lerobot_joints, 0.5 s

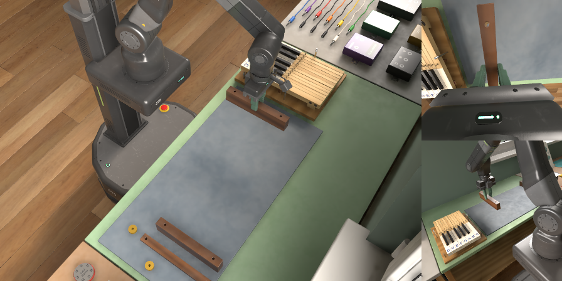R joints -12 32 95 0 53 12, 508 31 153, 0 -1 -100, 0 -100 1, 26. Torso joints 405. Base. Camera 918 -766 1258, -33 45 -83, 81 59 -1
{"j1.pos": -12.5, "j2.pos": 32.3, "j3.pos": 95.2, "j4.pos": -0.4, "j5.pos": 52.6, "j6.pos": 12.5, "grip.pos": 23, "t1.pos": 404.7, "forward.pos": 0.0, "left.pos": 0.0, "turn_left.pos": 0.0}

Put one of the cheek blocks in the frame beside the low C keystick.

{"j1.pos": -27.8, "j2.pos": 32.6, "j3.pos": 94.5, "j4.pos": 0.0, "j5.pos": 52.9, "j6.pos": 27.5, "grip.pos": 0, "t1.pos": 404.8, "forward.pos": 0.0, "left.pos": 0.0, "turn_left.pos": 0.0}
